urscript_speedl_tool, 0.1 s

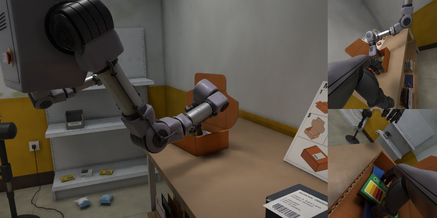R 110 343 1084, 14 99 7, -46 0 89, 69, tips 15 4 124, 24 89 126, 5 88 125, -14 88 122, -38 93 108. L -184 235 1233, 15 98 -9, -83 18 54, 73, tips 15 -3 125, 24 -90 126, 5 -91 126, -15 -91 122, -37 -89 109. Base. Camera 387, -1 21 98, 100 5 0

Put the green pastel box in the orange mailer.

speedl(in_tool([-0.004, -0.001, -0.025, 0.00, 0.00, 0.00]), a=5) # right
rq_move(58) # right
set_thumb([0.000, 0.000, 0.000]) # right
set_index([0.000, 0.000, 0.000]) # right
set_middle([0.000, 0.000, 0.000]) # right
set_ring([0.000, 0.000, 0.000]) # right
set_little([0.000, 0.000, 0.000]) # right
speedl(in_tool([0.000, 0.000, 0.000, 0.00, 0.00, 0.00]), a=5) # left
rq_move(62) # left
set_thumb([0.000, 0.000, 0.000]) # left
set_index([0.000, 0.000, 0.000]) # left
set_middle([0.000, 0.000, 0.000]) # left
set_ring([0.000, 0.000, 0.000]) # left
set_little([0.000, 0.000, 0.000]) # left
set_base([0.000, 0.000, 0.00])
